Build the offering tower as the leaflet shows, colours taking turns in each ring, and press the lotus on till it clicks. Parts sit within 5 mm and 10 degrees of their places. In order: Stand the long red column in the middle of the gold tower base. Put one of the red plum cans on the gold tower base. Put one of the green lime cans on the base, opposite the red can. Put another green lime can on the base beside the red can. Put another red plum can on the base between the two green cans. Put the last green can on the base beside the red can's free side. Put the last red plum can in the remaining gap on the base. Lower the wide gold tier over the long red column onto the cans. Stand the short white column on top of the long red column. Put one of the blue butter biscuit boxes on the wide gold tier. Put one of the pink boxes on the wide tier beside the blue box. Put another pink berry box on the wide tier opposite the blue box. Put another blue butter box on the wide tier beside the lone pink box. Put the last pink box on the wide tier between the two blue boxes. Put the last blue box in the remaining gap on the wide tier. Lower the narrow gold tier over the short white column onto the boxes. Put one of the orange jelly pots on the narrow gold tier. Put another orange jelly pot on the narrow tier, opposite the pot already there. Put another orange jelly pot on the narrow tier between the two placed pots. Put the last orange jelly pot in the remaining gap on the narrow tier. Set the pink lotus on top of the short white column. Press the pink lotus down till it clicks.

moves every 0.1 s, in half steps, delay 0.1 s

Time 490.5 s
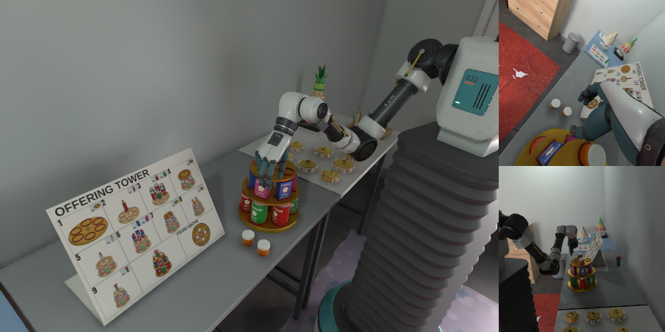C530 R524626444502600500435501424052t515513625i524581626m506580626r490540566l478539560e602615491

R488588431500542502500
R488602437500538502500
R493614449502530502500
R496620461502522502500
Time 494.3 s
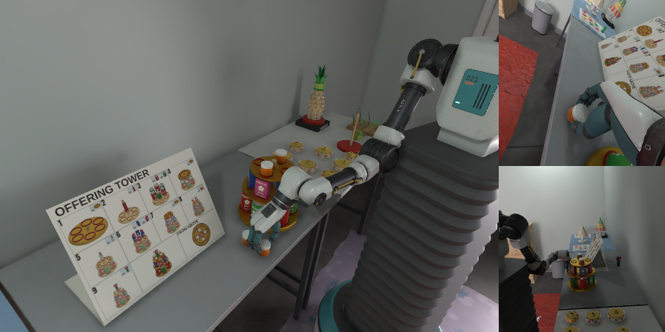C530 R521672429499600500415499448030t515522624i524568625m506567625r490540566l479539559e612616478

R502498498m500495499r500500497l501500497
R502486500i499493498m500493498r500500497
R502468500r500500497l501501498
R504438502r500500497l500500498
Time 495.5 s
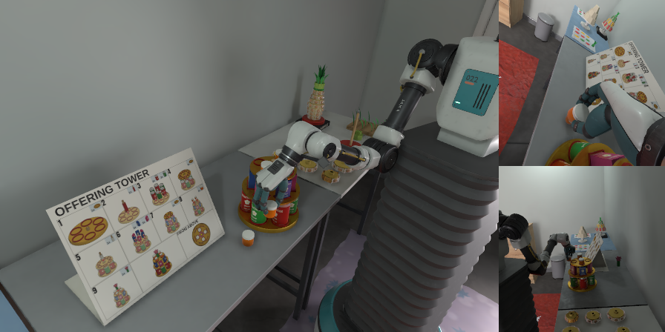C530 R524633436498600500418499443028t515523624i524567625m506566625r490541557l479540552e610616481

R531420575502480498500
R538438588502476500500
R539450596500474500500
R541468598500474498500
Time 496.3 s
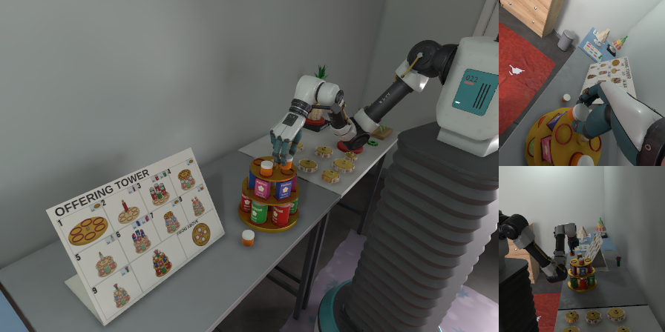C530 R536615468498600500438499421028t515523624i524567625m506566625r490542556l478541551e601612532

R515532528
R507526511
R502516500500498500500
R502506500
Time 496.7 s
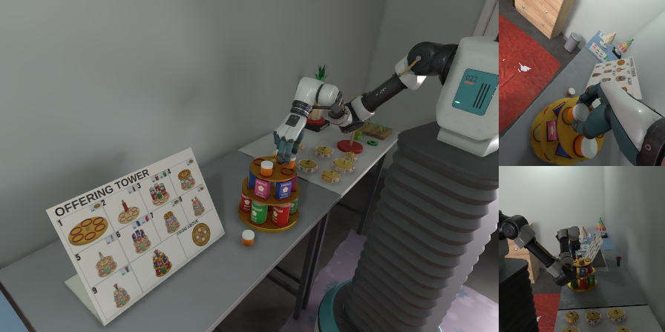C530 R538620473499600500442500418028t515523624i524567625m506566625r490542556l478541551e603609542

hold
hold
hold
R502504496500500496500
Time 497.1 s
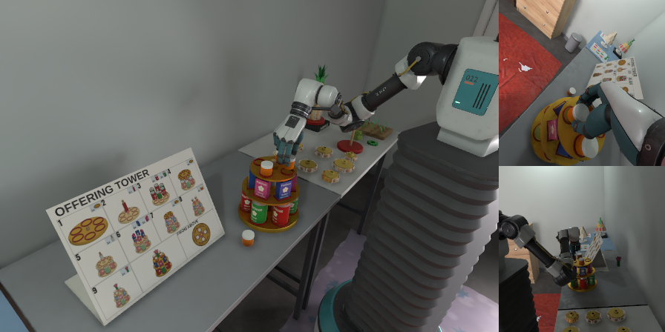C530 R538620473499600500443500418028t515523624i524567625m506566625r490542556l478541551e603608543

R501508494501500494500
R501512494
R502512498
R502512500
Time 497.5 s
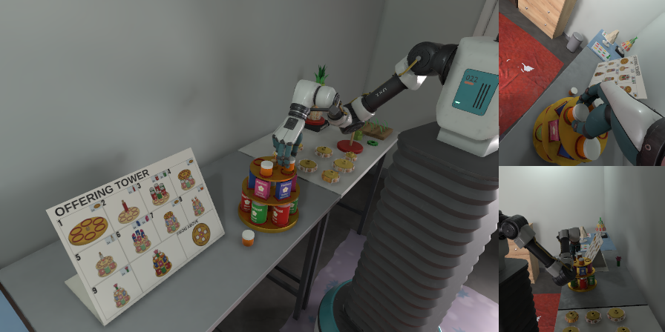C530 R538622473502600500443502418028t515523624i524567625m506566625r490542556l478541551e603609540

R502512500
R502514498t500512498r500501499l500501500
R504512498
hold
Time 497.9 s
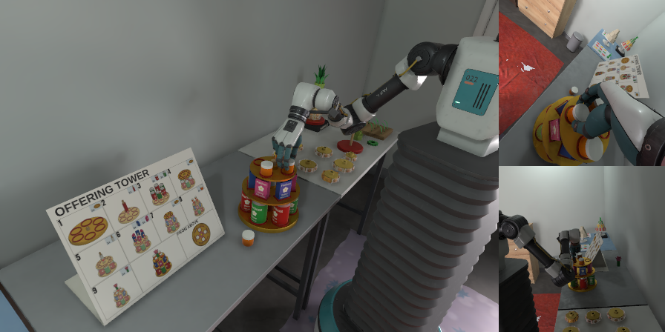C530 R538624473502600501443502418028t515523624i524567625m506566625r490543556l478542551e604610540

hold
R502500498
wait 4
R502500496
hold
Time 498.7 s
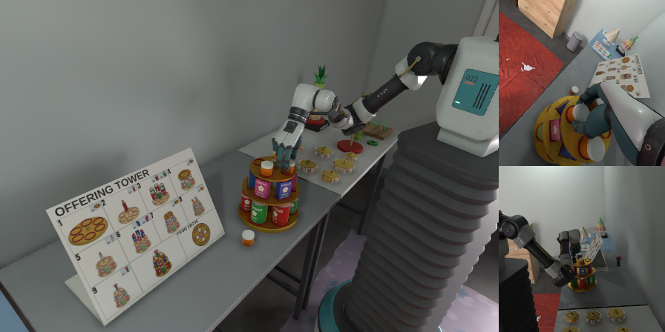C530 R538624473502600501443502418028t515523624i524567625m506566625r490543556l478542551e604610540

hold
hold
Rt501508498i500496499m500497499
Rt500502500i500499500m500499500
Rt500498500i500502500m500501500
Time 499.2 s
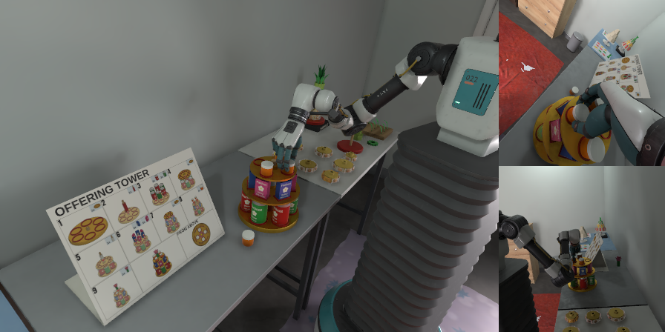C530 R538624473502600500443502418029t515522624i524567625m506567625r490543556l478542551e604611540

Rt500497500i500504500m500504500
Rt500494500i500507500m500508500r500500501l500500501
Rt500490500i500511500m500513500r500499504l501498503
Rt500494500m500509500r500497505l501498506
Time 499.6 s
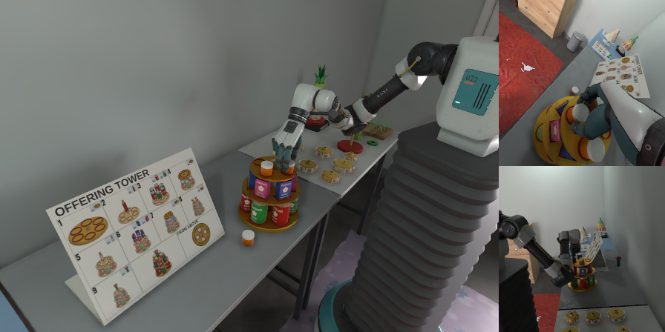C530 R538624473502600500443502418041t514517625i524573625m506573625r490543556l478542551e604611540

Rr500498506l500499503
Rr500500504l501498503
Rt501500500r500500504l501499503
R502498498r500500502l501499503
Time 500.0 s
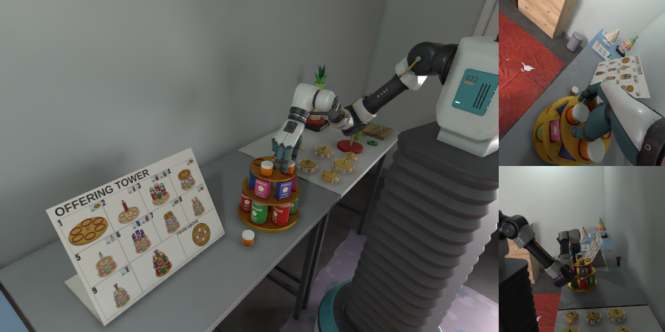C530 R538624473502600501443502418052t514513625i524580625m506580625r490541563l478539557e604611540

R502484496r500500502
R497468492498504500500l500500501
R486452481498510500500r500500501
R473450465498520500500
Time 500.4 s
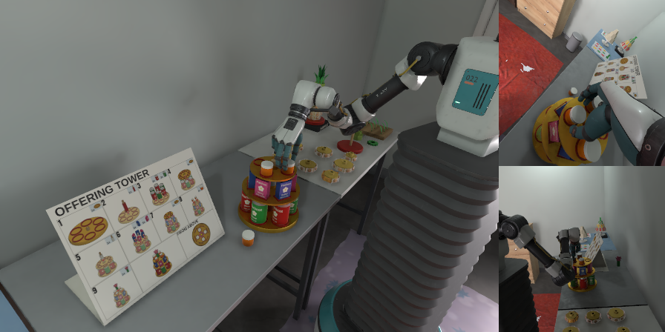C530 R537619471502600500441501419052t515513625i524580625m506580625r490540566l479539559e602610537

R461464450500530502500
R454484439502538502500
R450502435502540502500
R450514435502542502500
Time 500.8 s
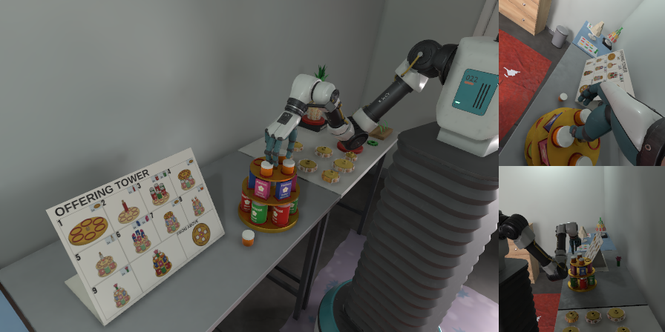C530 R528614461502600499425500434052t515513625i524580625m506580625r490540566l478539559e600615509

R450526437502542502500
R450538435502542502500
R450554435502540502500
R452572439502538502500
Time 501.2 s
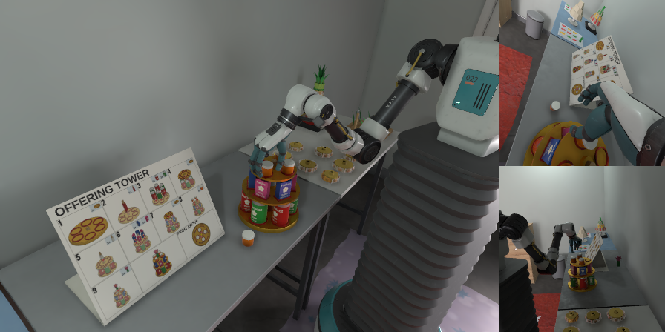C530 R518621449501600499410501456052t515513625i524580625m506580625r490540566l478539559e602614488

R457588448502534504500
R464602456500528504500
R475612467500522504500
R482618476500516502500
